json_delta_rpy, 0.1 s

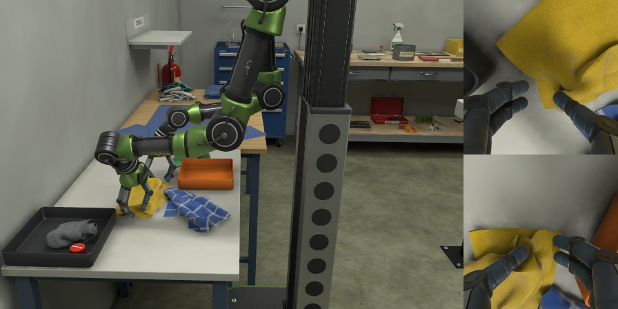R 427 -114 30, 0 0 -100, -92 -39 0, 30, tips 0 -24 145, 12 23 146, -12 23 147. L 464 122 30, 0 0 -100, -70 -72 0, 29, tips 0 24 145, 12 -23 147, -12 -23 146. Base. Camera 164 1305 686, 0 -93 -37, -100 -1 1

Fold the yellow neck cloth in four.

{"right": {"position": {"x": 1.4, "y": -1.9, "z": 5.4}, "rotation": {"roll": 0.0, "pitch": -0.1, "yaw": 1.0}}, "left": {"position": {"x": -0.3, "y": 1.1, "z": 5.5}, "rotation": {"roll": 0.0, "pitch": 0.1, "yaw": 1.0}}}
